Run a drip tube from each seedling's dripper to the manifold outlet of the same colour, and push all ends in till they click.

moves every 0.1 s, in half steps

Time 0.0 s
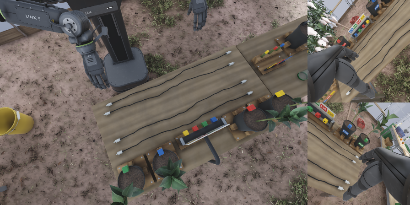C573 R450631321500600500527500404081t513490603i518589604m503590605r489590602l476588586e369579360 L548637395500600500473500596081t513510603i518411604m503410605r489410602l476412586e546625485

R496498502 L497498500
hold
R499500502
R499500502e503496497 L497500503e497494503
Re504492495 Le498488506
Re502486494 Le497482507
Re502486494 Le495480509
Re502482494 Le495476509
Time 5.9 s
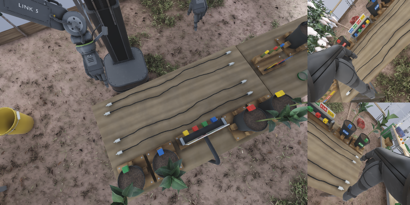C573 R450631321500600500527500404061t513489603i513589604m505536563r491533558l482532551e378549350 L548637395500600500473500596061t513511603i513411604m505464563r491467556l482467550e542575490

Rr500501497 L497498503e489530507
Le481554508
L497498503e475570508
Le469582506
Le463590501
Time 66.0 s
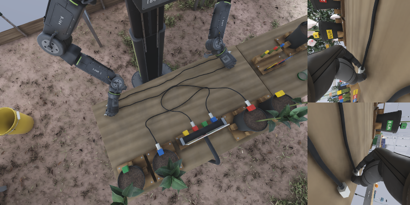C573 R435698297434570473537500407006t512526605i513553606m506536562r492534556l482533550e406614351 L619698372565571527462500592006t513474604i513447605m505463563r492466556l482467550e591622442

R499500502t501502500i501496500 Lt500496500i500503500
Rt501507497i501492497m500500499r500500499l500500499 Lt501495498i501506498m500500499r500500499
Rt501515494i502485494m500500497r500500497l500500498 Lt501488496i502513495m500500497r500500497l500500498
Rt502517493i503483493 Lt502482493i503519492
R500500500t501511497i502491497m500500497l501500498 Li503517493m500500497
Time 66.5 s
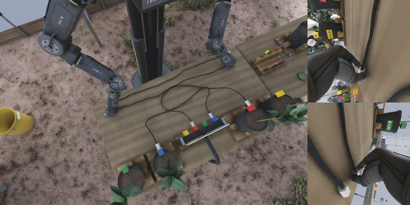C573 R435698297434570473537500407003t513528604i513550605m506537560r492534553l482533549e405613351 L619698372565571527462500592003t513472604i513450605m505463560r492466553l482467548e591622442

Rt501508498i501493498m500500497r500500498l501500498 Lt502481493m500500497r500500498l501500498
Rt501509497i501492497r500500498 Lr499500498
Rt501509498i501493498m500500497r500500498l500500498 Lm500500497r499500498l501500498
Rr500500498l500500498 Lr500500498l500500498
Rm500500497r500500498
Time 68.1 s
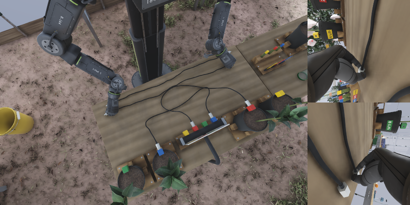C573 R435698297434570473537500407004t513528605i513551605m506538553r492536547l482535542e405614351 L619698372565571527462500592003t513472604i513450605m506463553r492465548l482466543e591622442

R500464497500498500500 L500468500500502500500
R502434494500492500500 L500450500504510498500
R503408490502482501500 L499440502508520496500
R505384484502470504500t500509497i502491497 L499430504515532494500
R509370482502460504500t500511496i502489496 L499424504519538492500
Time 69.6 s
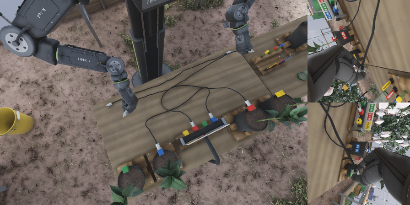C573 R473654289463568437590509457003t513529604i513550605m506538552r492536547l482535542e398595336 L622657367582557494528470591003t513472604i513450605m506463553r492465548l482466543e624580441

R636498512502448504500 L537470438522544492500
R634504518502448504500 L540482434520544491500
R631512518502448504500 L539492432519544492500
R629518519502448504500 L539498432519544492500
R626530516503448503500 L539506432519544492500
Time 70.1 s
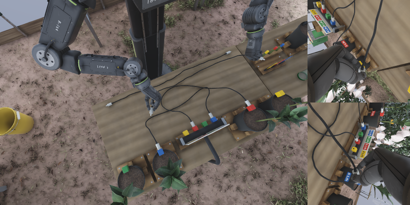C573 R498654291482568429598513488003t513529604i513550605m506538552r492536547l482535542e411610332 L629654354581555479549456575003t513472604i513450605m506463553r492465548l482466543e627577437

R621542512503448503500 L538510430519544492500
R613558503503448503500 L537516432519544492500
R602570494502450504500 L534518432519544492500
R587580485502452504500 L530522440518540494500
R570584477503458503500 L527522444515538494500
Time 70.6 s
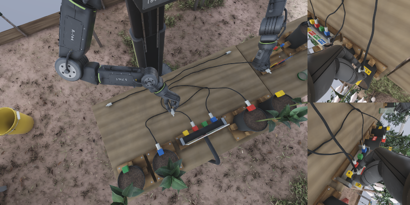C573 R522665292506569427596516523003t513529604i513550605m506538552r492536547l482535542e426617324 L637657340575554463565444551003t513472604i513450605m506463553r492465548l482466543e627585431

R551580472503468503500 L522524451512532494500
R537574470502478501500 L517522457509526495500
R523562475502488501500 L514522463
R513548480 L512520469504508498500
R506528489 L508514481
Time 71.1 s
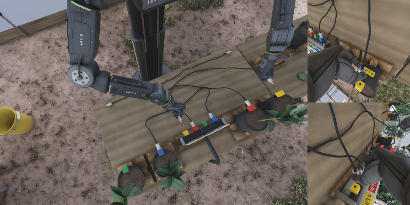C573 R532681286518570431590517540003t513529604i513550605m506538552r492536547l482535542e436618318 L642662329569556453572439533003t513472604i513450605m506463553r492465548l482466543e626592423

R501514496t500515494i503485494
Rt499509497i502490497
Rt498507498i501492498
Rt499507498
Rt500508498
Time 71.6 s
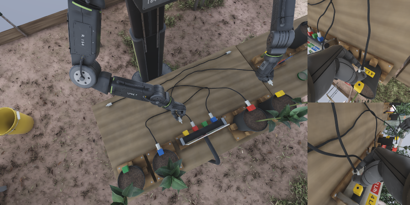C573 R532683285518570431590517541004t511528604i513551605m506538552r492536547l482535542e437619318 L642663328569556453572439533003t513472604i513450605m506463553r492465548l482466543e626593421

hold
hold
R496498502 L496498502
hold
hold
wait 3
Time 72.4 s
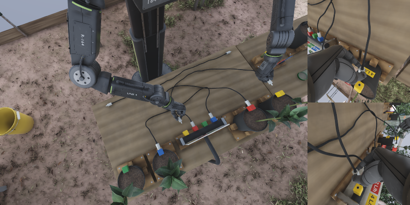C573 R532683285518570431590517541004t511528604i513551605m506538552r492536547l482535542e437618318 L642663328569556453572439533003t513472604i513450605m506463553r492465548l482466543e626593421

R500500490504500501500 L502496491
R505498478507502503500t502508497i501492497 L508494481
R509498466510504503500 L514492470
R511498460512504504500 L518494465
R510498465 L515494468
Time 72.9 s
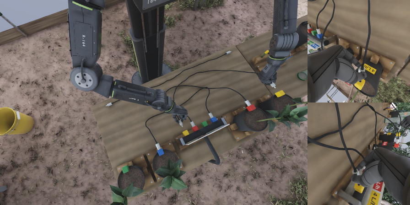C573 R534683281515574434590517540004t513528604i513550605m506538552r492536547l482535542e440616314 L644663324569556453572439533003t513472604i513450605m506463553r492465548l482466543e626595418

R507496472506502502500 L510496478
R504498485 L506496487
hold
hold
hold
hold
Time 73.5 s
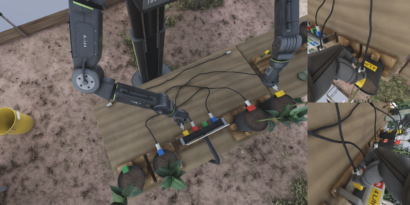C573 R535683277514575436590517540004t513527604i513550605m506538552r492536547l482535542e443614311 L646663321569556453572439533003t513472604i513450605m506463553r492465548l482466543e626596415

hold
hold
Lt500481492i503515494m500499500r500499499l500499500
hold
R498498499497498500500
R500498497 L500498497502502501500
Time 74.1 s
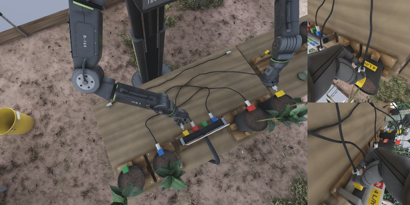C573 R535683277514575436590517540004t513527604i513550605m506538552r492536547l482535542e443614311 L646663321569556453572439533003t513471604i514449605m506462553r492464547l482465543e626596415

R499498494 L501498496
R502498494498498499500 L501498493t502483493i502517493r499499500
R501498493 L501500493
R501498493 L501500493
R501498493 L502498494
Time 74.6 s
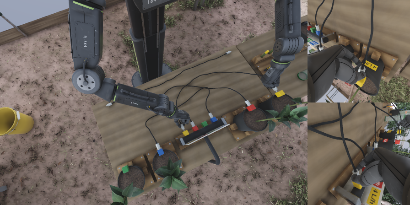C573 R535682276515574435590517541004t513527604i513550605m506538552r492536547l482535542e443613310 L647663319568557453573439531002t512471603i516449605m506462553r491464547l482465543e626596414

R502500491 L502498494
R502500491 L502498491
R503500490 L503498490
Rt499510497i502491497 L502498488t503483493
Rt499512496i502489496 L503498490
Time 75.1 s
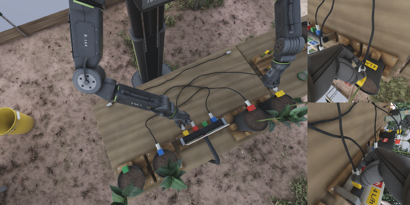C573 R536682275515574435590517541004t514528604i514550605m506538552r492536547l482535542e445613309 L647663319568557453573439531002t515471603i517449605m506462553r491464547l482465543e625597413

Rt498514496i502487496
Rt499516495i502486495
Rt499517494i502484494
Rt499518493i503482492
hold
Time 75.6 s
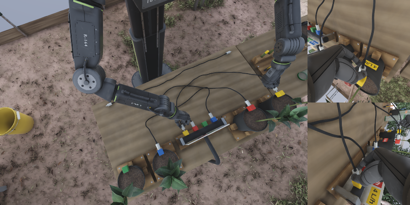C573 R536682275515574435590517541002t514529604i513550605m506538552r492536547l482535542e445613309 L647663319568557453573439531002t516470603i517449605m506462553r491464547l482465543e625597412

L503498497
L500498503
L497498507
L494500513
L492498514
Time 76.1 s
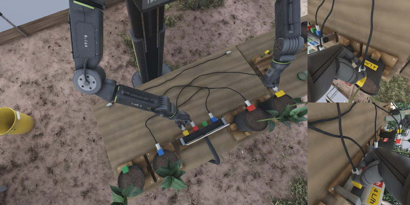C573 R536683274515575435590517541003t514528604i514549605m506538552r492536547l482535542e445613309 L646663320568557453573439531002t515471603i516449605m506462553r491464547l482465543e626597413

L493498512
hold
hold
hold
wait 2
L501498496t503483494i500518493
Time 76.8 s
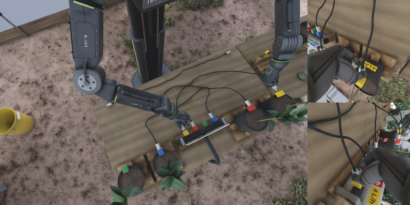C573 R536683274515575435590517541003t514528604i514549605m506538552r492536547l482535542e445613309 L646663321568556453573439532002t515471603i516449605m506462553r491464547l482465543e626596415

L503498493498500499500
L505498491
L503498493
L503498493
L502498491t499483493i502516493
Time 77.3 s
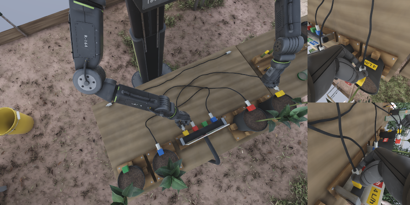C573 R536683275515575435590517541003t514528604i514549605m506538552r492536547l482535542e445613309 L647662319568556453572439532002t518471604i514450605m506462553r491464547l482465543e626596414

L502498491
Rt498518493i503483493 L500498490
L503498490t497483493
L504498488
Lt495484494i501517493
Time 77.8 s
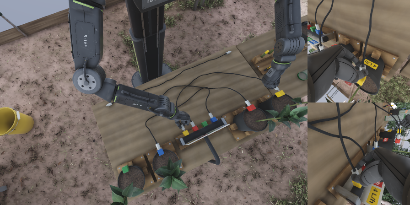C573 R536682274515574435590517541003t514528604i516549605m506538552r492536547l482535542e445613309 L647663318568556453572439532001t520470603i515449605m506462553r491464547l482465543e625597413

L505498491
Lt493486495i501518493
hold
hold
L499498504t492486494
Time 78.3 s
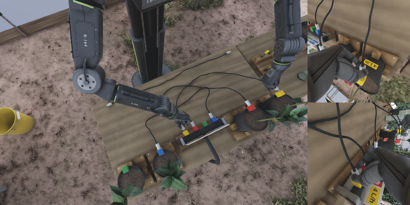C573 R536682274515574435590517541003t514528604i517549605m506538552r492536547l482535542e445613309 L647663318568556453572439532001t520469603i515449605m506462553r491464547l482465543e625597412

L492498519
L481500536
L471502549501498498500
L472504552
L473504543t502484494
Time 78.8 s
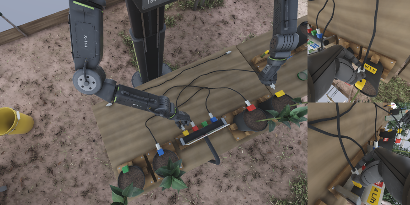C573 R536683274515574435590517541003t514528604i517549605m506538552r492536547l482535542e445613309 L644663324569556454572438532002t511471603i515449605m506462553r491464547l482465543e626595418

Rt500518493i500484493 L483502527
hold
hold
hold
L503498493498496499500
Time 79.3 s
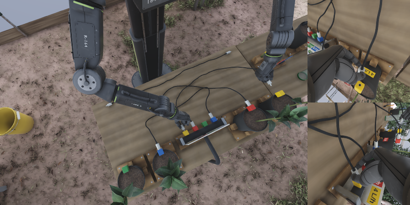C573 R536683274515574435590517541003t515528604i517549605m506538552r492536547l482535542e445613309 L642663328569556454571438532002t511471603i515449605m506462553r491464547l482465543e626593421

L511496483496492499500t504484494
L517496473496490499500
L519496467496490499500
L517496470497492497500
L512496476
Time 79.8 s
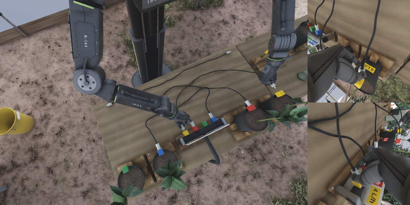C573 R536682274515574435590517541003t515528604i517549605m506538552r492536547l482535542e445613309 L645663323572554457569438538003t513471604i515450605m506462553r491464547l482465543e625596417

L507496485
L502498494
Rt500518493
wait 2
L500498497502502501500
L501498493502506501500
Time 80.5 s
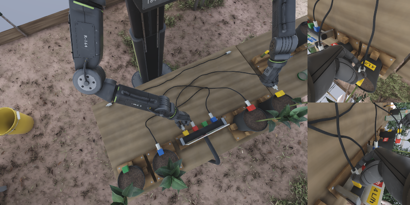C573 R536682274515574435590517541003t515528604i517550605m506538552r492536547l482535542e445613309 L646663321573554457568438539003t514471604i515450605m506462553r491464547l482465543e625597416

L502498491
Rt501518493 L502500491
L502500494
L501498493
L502498491
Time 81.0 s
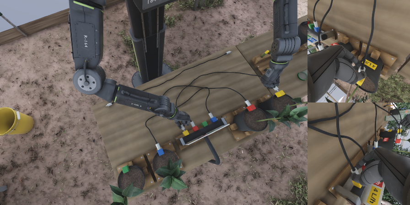C573 R536682274515574435590517541003t516528604i517550605m506538552r492536547l482535542e445613309 L647663319571554456570438537003t514471604i515450605m506462553r491464547l482465543e625598414

L502498491
L505498491
L505498491
hold
L503498493500500500500
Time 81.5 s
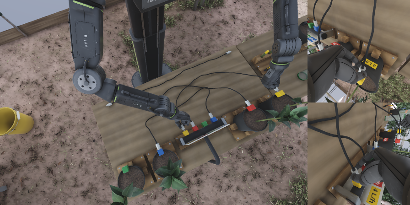C573 R536682274515574435590517541003t515528604i517550605m506538552r492536547l482535542e445613309 L647663318571554456570438536003t515471604i515450605m506462553r491464547l482465543e625598413

hold
hold
hold
hold
R501500496 L505496494
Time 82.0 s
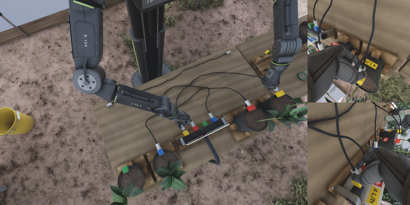C573 R536682274515574435590517541003t516528604i517550605m506538552r492536547l482535542e445613309 L647663318571555456570438536003t516471604i515450605m506462553r491464547l482465543e625598412

R502500494
R502500491 L506496492
R503500490t501518493 L508496491
R503500487 L507496488
R504500488
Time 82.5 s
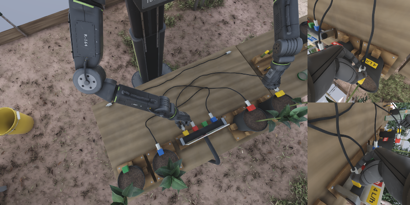C573 R536682274515574435590517541002t517529604i517550605m506538552r492536547l482535542e445613309 L647662318571555456570438536003t516471604i515450605m506462553r491464547l482465543e625598412

hold
hold
hold
R502500488t499519492i499481491
R502498488t499521492i499480491
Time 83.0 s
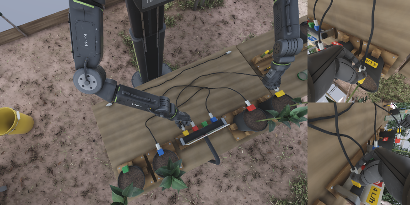C573 R536682274515575435590517541002t518529604i518550605m506538552r492536547l482535542e446612309 L647662318571555456570438536003t516471604i515450605m506462553r491464547l482465543e625598412

R503498487t499521491i499479490
L506500492
R503498487
R503500484i501480491
hold
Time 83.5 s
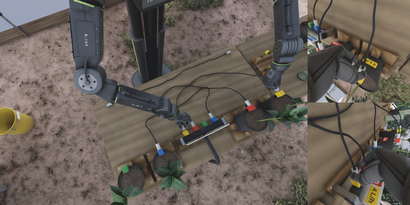C573 R537682273516575435590517541002t518530604i515550605m506538552r492536547l482535542e446612308 L648662318571555456570438536003t516471604i515450605m506462553r491464547l482465543e625598412

hold
R500500484
Rt498519492
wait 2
R499500489t498510497i501489497 L503498493t499491497i500509497
R499500492t500501500i500499500 L501498496t501500500i500501500
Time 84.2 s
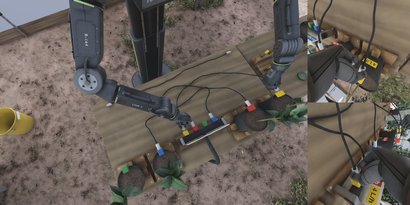C573 R537682273516575435589517541002t518530604i514551605m506538552r492536547l482535542e446612308 L648662318571555456570438536003t516471604i515450605m506462553r491464547l482465543e625598412

R498500496t500499500i500501500 Lt500501500i500499500
R499500502t499498500i500501500 L500500500t500502500i500499500
R494500513496500499500t499498500 L494500511500502500500
R489500527493500497500 L488500521502504501500
R482502535488498496500i500500499 L485500529502506501500
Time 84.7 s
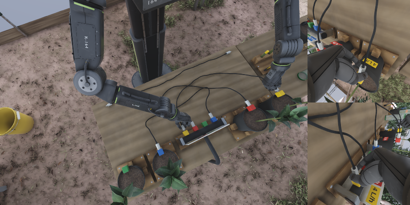C573 R537682274516574434590517541006t518527604i514553606m506538552r492536547l482535542e444613310 L648663318571555455570438535006t516474604i515447605m506462553r491464547l482465543e625597413

R481502533488498496500 L483500527502506501500
R485502522 L487502520
R493502512
R497502503498500499500t498498500m500499504r500500503l500499503 L497500503500502500500t498501500i499499500m500501504r500502502l500500501
Rt496497501i499501501m500499505r500499503 Lt497502501m500502506r500501503l500502505
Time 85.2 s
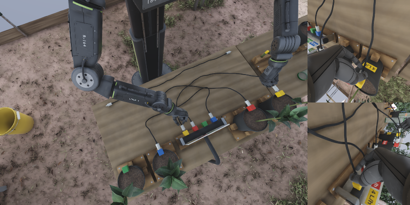C573 R534683278518570431590518541006t518527604i514553605m506537553r492536547l482535543e441616314 L646663321569556454572439533006t516474604i515448605m506462554r491464547l482465543e626596416

Rm499500506r500498506l500498505 Li498498500m500501506r500502506l500501504
R497498503t497498500r500499503l500499502 Lm500500505r500501504l500501502
Rt498505500i500496500m500500505r500499505l501499504 Lt499495500i499504500m499500504r500501505l501501503
Ri500494500 Ll501501503
Lt499494500i500505500
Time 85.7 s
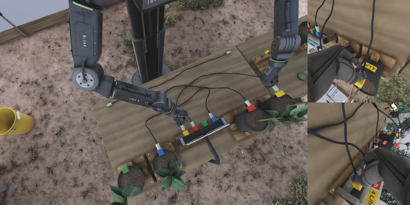C573 R534683278518570430590518541006t513526605i513553606m505537560r492534554l482533548e441617315 L646663321569555453572439533005t513473605i513448605m505464561r491466554l482467548e626596416

Rt500505500i501494500l500500501 Lt500495500i501505500m500500501
Rt500505500i501494500 Lt500495500i501505500
Rt500505500i501494500 Lt500501500i501505500
Rt500504499i501494498 Lt500496499i500504499
Rt501513496i502486495m500500499r500500499l500500499 Lt501488496i502512496m500500498r500500499l500499499
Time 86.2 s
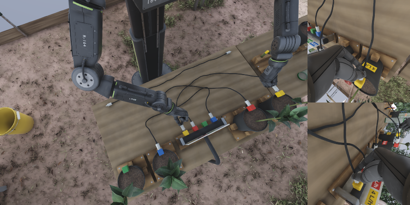C573 R534683278518570430590518541000t513531605i514547606m506537562r492534555l482533550e441617315 L646663321569555453572439533000t513470605i514453606m505464563r491466555l482468550e626596416

Rt501519493i503480492m500500497r500500497l501500498 Lt501484494i502514494m500500497r500500497l501500498
Rt502521492i504478491 Lt500489497i501509497
R498498499m500500497l501500498 Lm500500497l501500498
R500498497m500500497r500500498l501500498 L498498496m500500497r500500498l501500498
R501496493t502522491r500500498 L501496493r500500498
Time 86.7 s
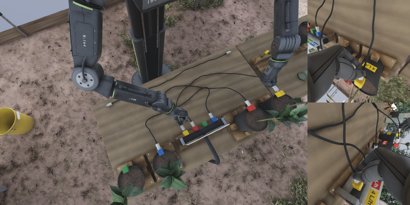C573 R534683278518570430590518541000t513531605i514545606m506537558r492534552l483533547e441617314 L646663321569555453572439533000t513468605i513454606m505464558r491466552l483467547e626596416

R503496490m500500497r500500498l500500498 L502496488m500500497r500500498l500500498
R505498484 L504498485r500500498
R509500479m500500498r500500498l500500498 L506498479m500499498r500499498l500499499
R510500475m500500498r500500498l500501498 L510498475m500499500r500499499
R511500470 L513498472m500500501
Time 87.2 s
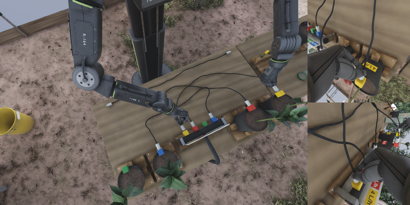C573 R535682278518570431590518541000t514531605i514544606m506537555r492533549l482533544e442616313 L646663321569556454572439533000t515467605i514454606m505463555r492466550l482466545e625597414

R512500466 L515500468r500499501
R512502463m500501499r500501499l500501499 L516500464l500500501
R513504462 L519502464m500500501
hold
hold
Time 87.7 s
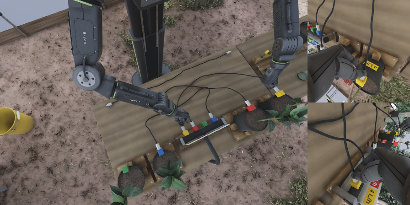C573 R536682276518570431590518541000t515531605i514544606m506538553r492534548l482534543e444615311 L646662319569556454572439532000t515469605i514455605m505463557r492465551l482466546e625598411

Rr499501499l500501500 Lt498488496i501509497
Lt499487495i502510496
Lt499486495i502511496m500500499r500500499l500500499
Rr500501500 L516502474t499485495
R505504478t499514495i502487495m500499502r500500501l500500501 L511502480t497491497i500505498m500500501r500500501l500500501
R504502485t498499498i500503499m500500505r500499505l500499502 L507502488t497503499i499493500m500500504r500501503l501501503
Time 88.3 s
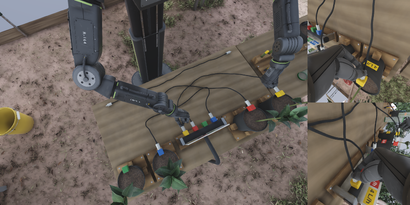C573 R536681276518570431590518541000t516531605i514545606m506537554r491535548l482535543e444615311 L646662319569556454572438532000t516469605i514456605m505463557r492465551l482466546e625598411

R502500491t497489499i498514499m500498507l501498506 L503502493t497511499i498486500m500500505r500501504l500500503
R498498499t496487499i498515499m500499507r500499506l500499504 L500500500t497513499i498484500m500500504r500501504l500500502
R494486508t496487500i497518500 L494492511t496513500i497481501r500500502l500500501
R489472520500502500500t498493500l500500501 L487484526500498500500t498506500i497483501m500500501r500500502l500500501
R481450531498508499500t500499500i500502500r500500502l500500501 L478474547496490502500t499501500i499497500r500500501
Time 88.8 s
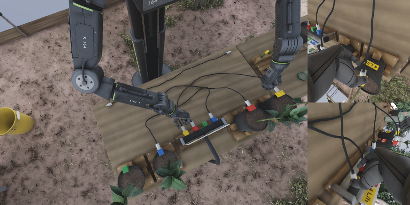C573 R536679276517570431590518540019t512517604i512563605m506536562r491534555l482534548e441615313 L646662320569556454572439533020t512482604i512436605m505463562r492466555l482467549e626596414

R472432539497518497500i501498500r500500501 L471468562490482502500t500499500i500502500l500500501
R457418540498530496500l500500501 L468468569486470504500i501504500
R444412537497540495500 L466470575482464506500
R428416535498546493500 L465474579481458508500
R415424532497548495500e434500547 L462476582481456508500
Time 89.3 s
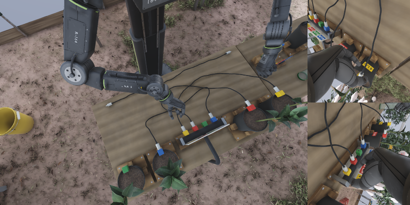C573 R525664284503569427597515519017t512519604i513560605m506536562r491534555l481534549e431617320 L640656335576554464564446554017t512481604i513439605m505463562r492466556l482467550e627588428

R404436531497550495500e433492546 L462480585481456508500
R395448526497550495500e431486545 L461484587479456507500
R389460524497550495500 L461488587478456508500
R384470520497550495500 L461490587478454508500
R380478519497550495500 L464494586478454508500
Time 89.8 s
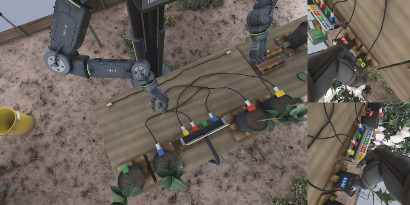C573 R506655289484568428599512488017t512519604i513560605m506536562r491534555l481534549e416614330 L633653352581555480548457576017t512481604i513440605m505463562r492466556l482467550e627577437

R378486518497550495500 L464496586478454508500
R375494518497550495500 L464500586478454508500
R374500520497550495500 L464504586478456508500
R373506521497550495500 L466512588479454507500
R370514524498550496500 L467520586481454508500
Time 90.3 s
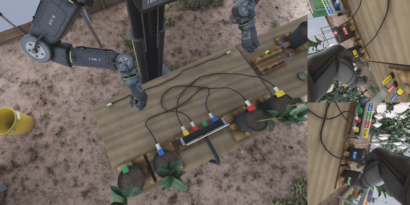C573 R478653293461568438588507453017t512519604i513560605m506536562r491534555l481534549e403604338 L625654371582558499521473594017t512481604i513440605m505463562r492466556l482467550e628570437

R370524531498550496500e453438521 L469532583481454508500
R370534537498548496500e458446527 L472544577481456508500e464558548
R376544546498546496500e464462548 L475556570481456508500
R381554553498546496500e471484574 L478566562479454507500
R390568558498544496500e483508602 L482576552479454507500
